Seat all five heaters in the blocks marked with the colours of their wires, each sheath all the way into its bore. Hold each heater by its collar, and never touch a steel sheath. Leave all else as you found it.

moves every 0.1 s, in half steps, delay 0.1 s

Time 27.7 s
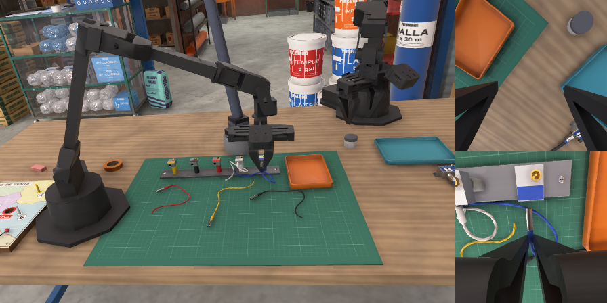C528 R511611425497600500600503495004 L574588436501600502588498547066

R511484513502500495500
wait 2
R510484509
R510482509
R511482511
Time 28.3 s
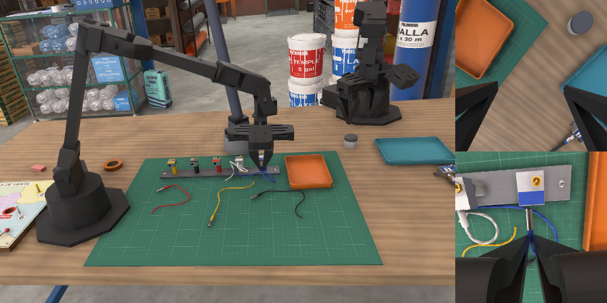C528 R511611426496600501600504494004 L574588436501600502588498547066

R513482510
R513482512
R512482515
R511484517502498495500
R508484521
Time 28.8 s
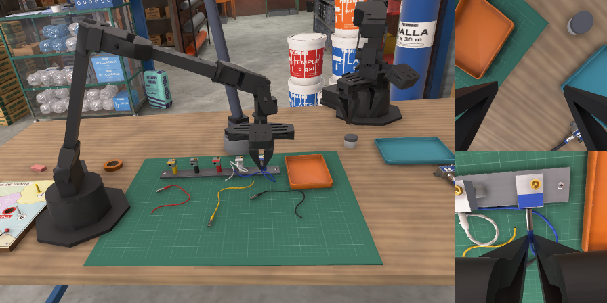C528 R511610427497600501600503494004 L574588436501600502588498547066

R509484522
R510484526
hold
R511484524
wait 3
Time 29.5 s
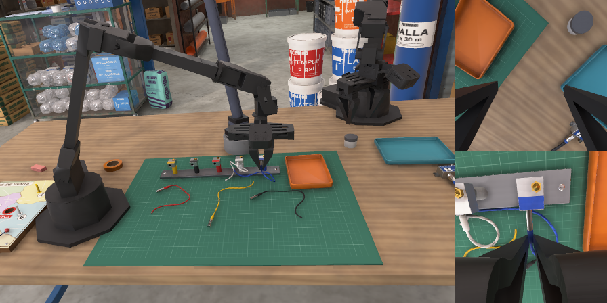C528 R511611427496600501600504494004 L574588436501600502588498547066

hold
R507478519
R507474517503496492500
R507474523
R509476529
R510480526
R511482524
R513484523
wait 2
R510476520
R507472512
R509472518
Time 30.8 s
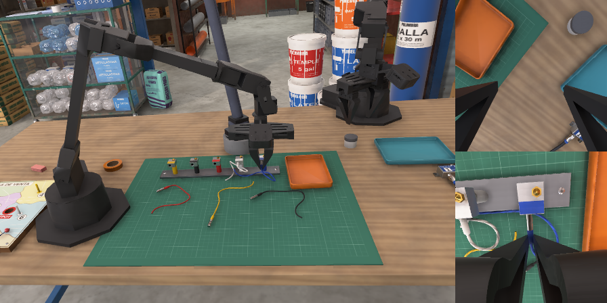C528 R511611428496600501600504494004 L574588436501600502588498547066

R509474524503496492500
R511478524
R512482519502498493500
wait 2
R511482524
R512482530502498495500
R510482537
R511482545
R510482554
R509482563503494492500
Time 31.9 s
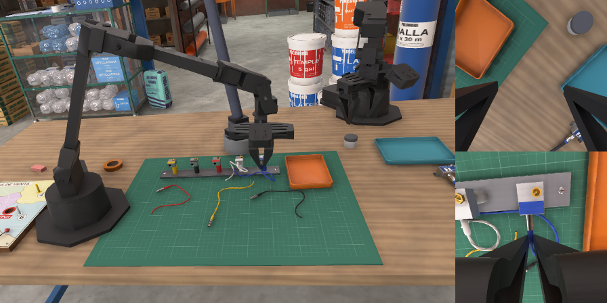C528 R511611428495600500600505493004 L574588436501600502588498547066

R510480569505492492500
R509478574507490491500
R508480576
R508482576508490493500
R509482563508492493500
R511480551505494492500
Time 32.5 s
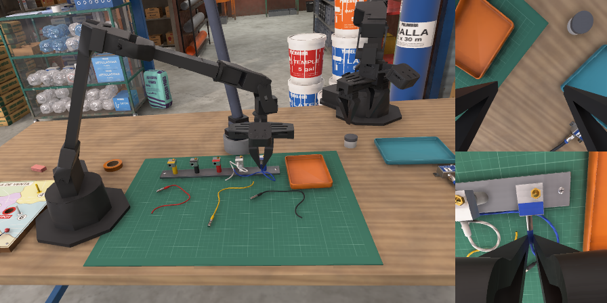C528 R511611428495600499600505492004 L574588436501600502588498547066

R512480547
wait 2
R509480524511496489500
R508478503515496490500
R508478499517496489500
R507480502
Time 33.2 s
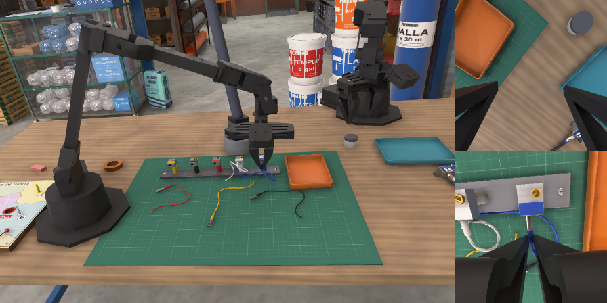C528 R511611428496600502600504494004 L574588436501600502588498547066

R508484514508498493500
R508488527504498494500
R509488533
R509488535
hold
R510488531
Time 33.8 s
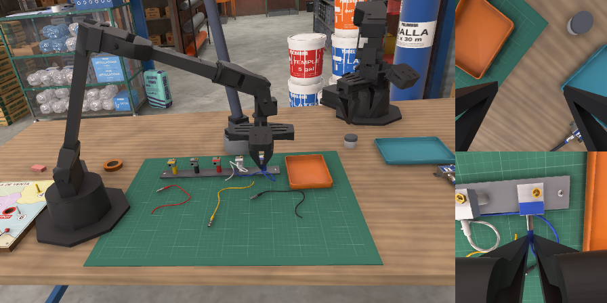C528 R511611428497600505600504494004 L574588436501600502588498547066

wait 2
R510482520492498495500
R511478511481498496500
R510478509480498497500
R510480509
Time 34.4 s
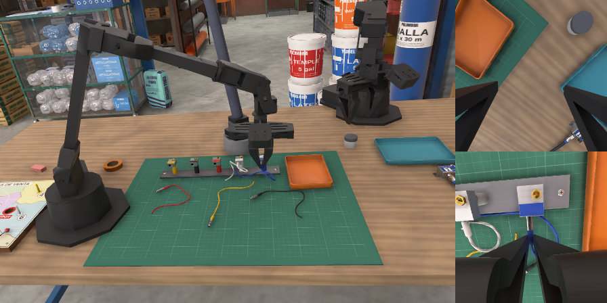C528 R511610429496600500600504494004 L574588436501600502588498547066

R510482513496496495500
R508482521
R508482525
R508482527
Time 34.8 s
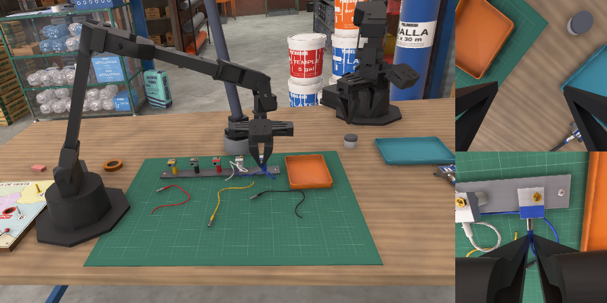C528 R511610429496600496600504494004 L574588436501600502588498547066

hold
R509482522
R511484522
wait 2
R510484526
R509484529
R509486535
R509486539
R509486546
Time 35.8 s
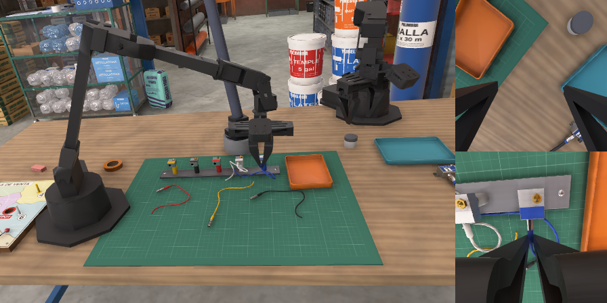C528 R511610429495600495600504494004 L574588436501600502588498547066

R510484548
R511480539504496494500
R512478530
R510482531505498496500
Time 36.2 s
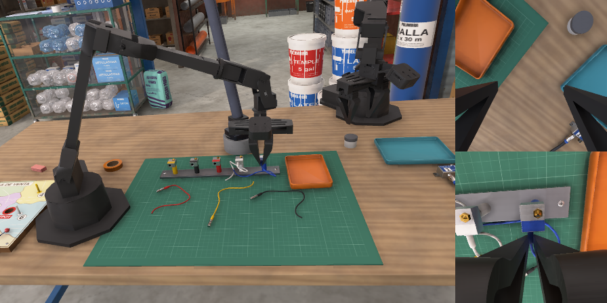C528 R511610432496600495600504494004 L574588436501600502588498547066

R507486529
R509486522
R510486515502500495500
R510484513
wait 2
R510484513502500495516
hold
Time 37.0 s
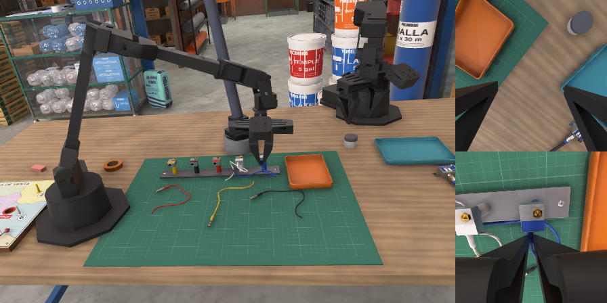C528 R511610432495600495600505494004 L574588436501600502588498547066

hold
hold
hold
hold
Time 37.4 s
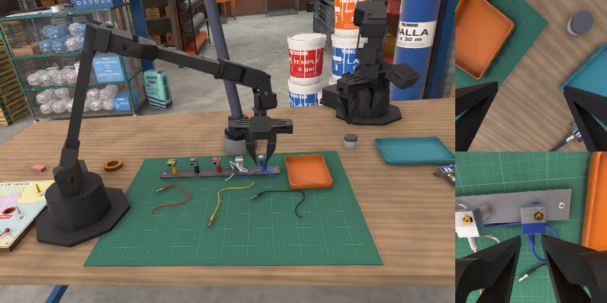C528 R511610432495600495600505494020 L574588436501600502588498547066

hold
hold
hold
hold
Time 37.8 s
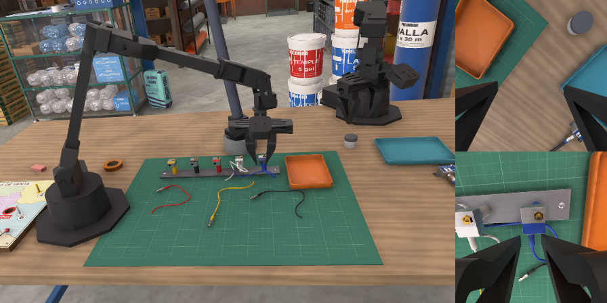C528 R511610432495600495600505494020 L574588436501600502588498547066

hold
hold
hold
hold
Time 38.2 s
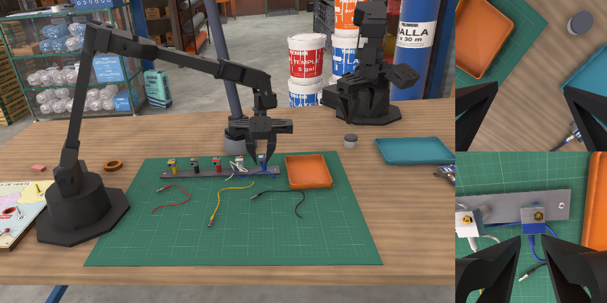C528 R511610432495600495600505494020 L574588436501600502588498547066

hold
hold
hold
hold
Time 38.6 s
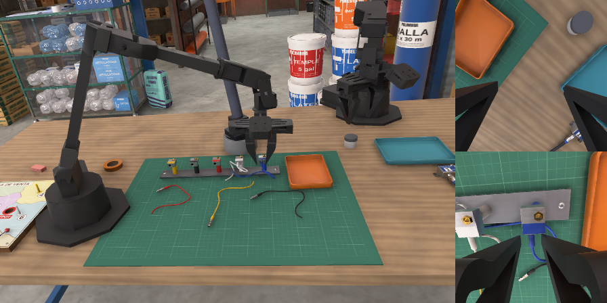C528 R511610432495600495600505494020 L574588436501600502588498547066

hold
hold
hold
hold
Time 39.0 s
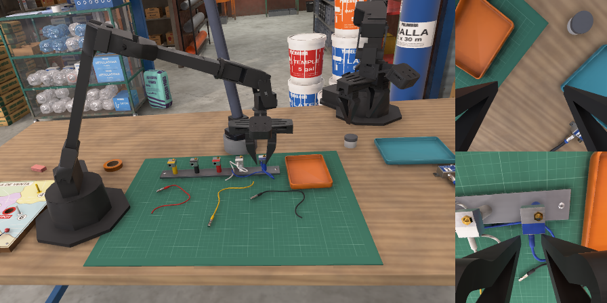C528 R511610432495600495600505494020 L574588436501600502588498547066

hold
hold
hold
hold
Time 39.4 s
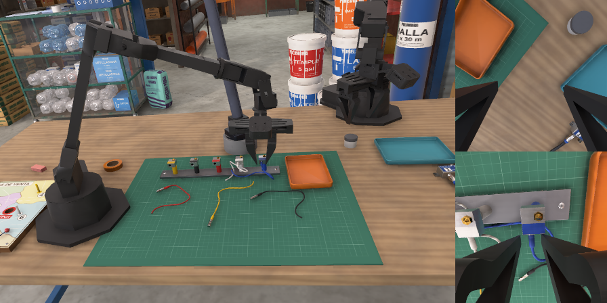C528 R511610432495600495600505494020 L574588436501600502588498547066

R511484506502500495500
R509482496507500491500
R509480486513500489500
R507480480515502488500
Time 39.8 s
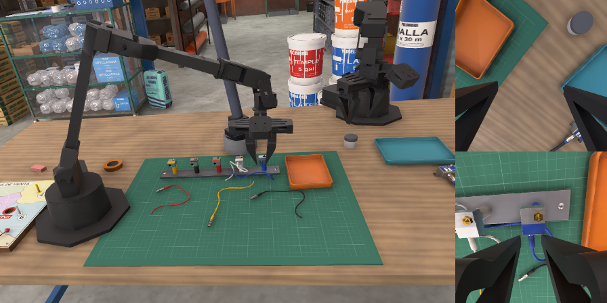C528 R511610433495600496600504494020 L574588436501600502588498547066

R507476480513502489500
R507476484
hold
hold
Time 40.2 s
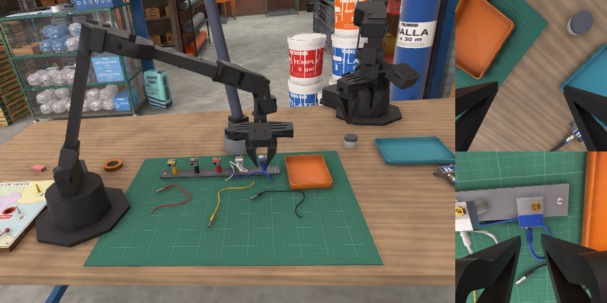C528 R512611430498600502600502494020 L574588436501600502588498547066

R506472500503500490500
hold
hold
hold
